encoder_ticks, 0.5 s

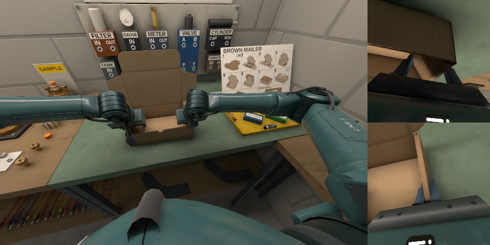R joints 83 39 -89 115 -130 84 -102, 505 -125 28, 55 -2 -83, 0 -100 3, 9. L joints 100 33 -106 111 -119 73 -95, 516 104 40, 54 1 -84, 0 100 2, 72. Torso joints 282. Base. Head -13 42. Camera 110 -18 396, 72 -16 -67, -22 -98 0
2989,2488,1040,3361,573,3001,891,9,3190,2423,841,3313,696,2876,965,72,282,0,0,2048,1905,2530

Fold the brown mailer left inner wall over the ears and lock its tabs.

2993,2472,1029,3351,574,3024,886,0,3188,2418,831,3302,689,2881,954,32,282,0,0,2048,1905,2530
